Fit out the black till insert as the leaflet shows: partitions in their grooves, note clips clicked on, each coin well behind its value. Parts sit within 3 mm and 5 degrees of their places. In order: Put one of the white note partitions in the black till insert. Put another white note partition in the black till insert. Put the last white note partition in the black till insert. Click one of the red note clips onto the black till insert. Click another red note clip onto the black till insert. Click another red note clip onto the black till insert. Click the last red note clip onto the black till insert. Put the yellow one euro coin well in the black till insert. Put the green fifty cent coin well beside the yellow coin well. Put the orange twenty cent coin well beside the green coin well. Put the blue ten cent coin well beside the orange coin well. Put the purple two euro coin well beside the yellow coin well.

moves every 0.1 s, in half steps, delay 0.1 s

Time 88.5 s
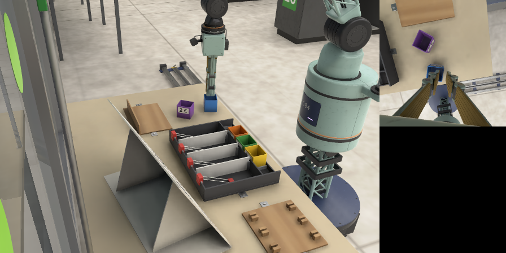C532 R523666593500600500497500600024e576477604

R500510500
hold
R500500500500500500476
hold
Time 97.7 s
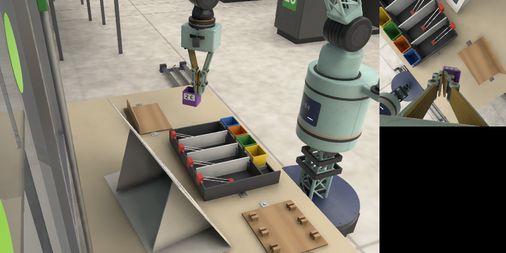C532 R512650556499600500409499541002e582476589

R561502399497526499500
R561502399496526499500
R561500399495526497500
R561500399497526497500
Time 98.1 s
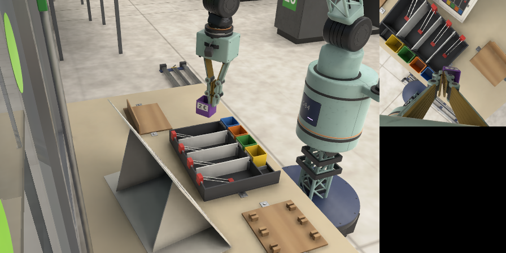C532 R525650536498600502418498557002e589475577

R561502399497526497500
R561502399497526497500
R561502399495526497500
R560500397495526497500
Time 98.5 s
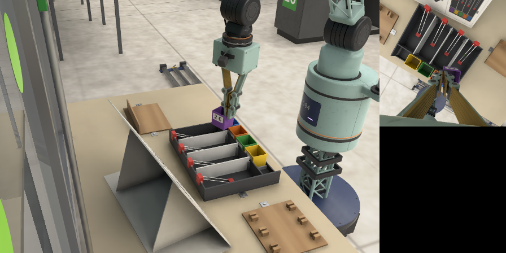C532 R537650515499600502430498572002e595476566

R559502400495526497500
R561500399495526497500
R560502397495526497500
R561502399497526499500
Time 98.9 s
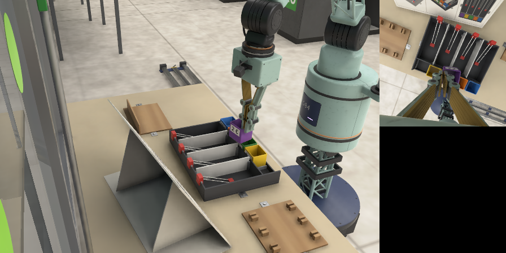C532 R549650494499600501445499584002e602478555

R559502400497526499500
R557504405497526499500
R545516426495520497500
R528528451495512497500
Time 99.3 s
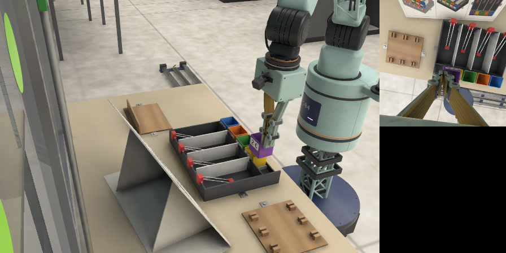C532 R561650474499600502462498592002e608482544

R513522477495506497500
hold
R500500500
hold
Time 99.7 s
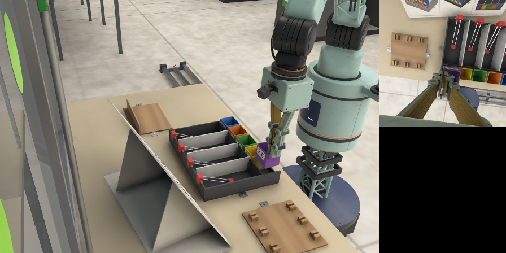C532 R564654470500600500465500594002e608485539

R498504501
R498520501
R497536499
R497544497
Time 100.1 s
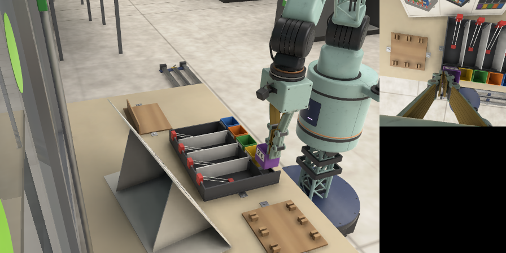C532 R564656470500600500465500594002e608485538

R496538499
R497534499
R497530499
R497528499
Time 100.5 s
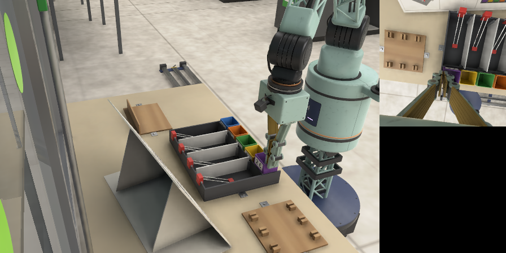C532 R563664469500600500465500594002e605489534

R498524501
R498516501
hold
hold
